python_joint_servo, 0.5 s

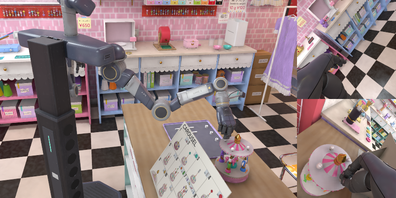R joints 69 56 -12 58 -27 -103 69, 229 -748 183, 0 0 -100, -76 -65 0, 0, tips 15 41 124, 23 49 125, 6 50 125, -10 41 59, -21 41 53. L joints 21 27 11 122 1 -112 -9, 410 368 219, 0 0 -100, -92 -39 1, 96, tips 15 12 123, 21 -106 124, 4 -106 125, -13 -107 122, -28 -104 102. Torso joints 616. Base. Camera -817 -964 858, 76 47 -44, 54 -84 3
right.servo_j([1.212, 0.986, -0.212, 1.007, -0.466, -1.802, 1.206])
right.gripper.move(0.000)
right.move_thumb(0.015, 0.041, 0.124)
right.move_index(0.023, 0.049, 0.125)
right.move_middle(0.006, 0.050, 0.125)
right.move_ring(-0.010, 0.041, 0.059)
right.move_little(-0.021, 0.041, 0.053)
left.servo_j([0.364, 0.471, 0.193, 2.135, 0.013, -1.963, -0.152])
left.gripper.move(0.096)
left.move_thumb(0.015, 0.012, 0.123)
left.move_index(0.021, -0.106, 0.124)
left.move_middle(0.004, -0.106, 0.125)
left.move_ring(-0.013, -0.107, 0.122)
left.move_little(-0.028, -0.104, 0.102)
torso.move(0.616)
base.move(0.000, 0.000, 0.000)

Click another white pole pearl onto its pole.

right.servo_j([1.211, 0.980, -0.212, 1.006, -0.467, -1.796, 1.211])
right.gripper.move(0.022)
right.move_thumb(0.015, 0.029, 0.124)
right.move_index(0.024, 0.065, 0.125)
right.move_middle(0.006, 0.066, 0.125)
right.move_ring(-0.010, 0.040, 0.066)
right.move_little(-0.021, 0.040, 0.058)
left.servo_j([0.365, 0.470, 0.194, 2.134, 0.014, -1.962, -0.152])
